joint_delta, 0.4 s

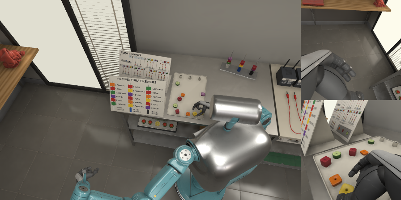R joints -8 15 -12 131 28 -64 37, 371 -91 48, 2 64 -77, 100 -3 -1, 28, tips 15 17 124, 15 76 125, 6 44 74. L joints 110 115 -68 70 102 -96 36, 218 684 340, 37 -64 -67, -52 -74 42, 36, tips 15 -21 125, 21 -72 126, 4 -72 125. Torso joints 353. Base. Camera -176 470 1433, 49 -19 -85, -45 -89 -6

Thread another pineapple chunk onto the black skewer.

R484499493456501555475485t500509500i500493500m500500500 Lt500500500i500500500m501500500
